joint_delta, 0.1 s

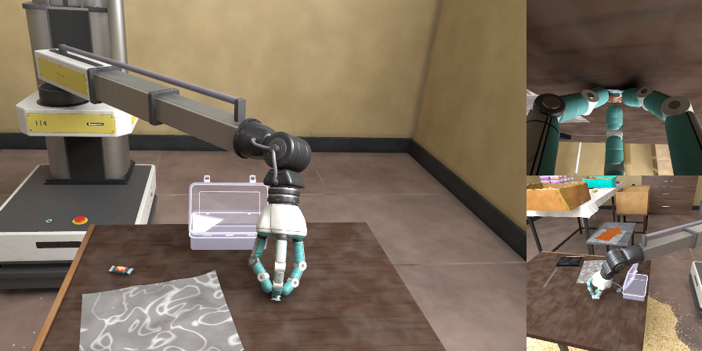R joints -40 257 262 -25 -71 -9, 907 594 17, 51 -10 -85, 54 81 23, 14, tips 0 -16 145, 13 11 146, -11 6 145. Torso joints 246. Camera 1548 472 529, -90 12 -41, 11 99 5

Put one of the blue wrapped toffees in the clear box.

R501501501504502499497t500500500i499496499m500500500
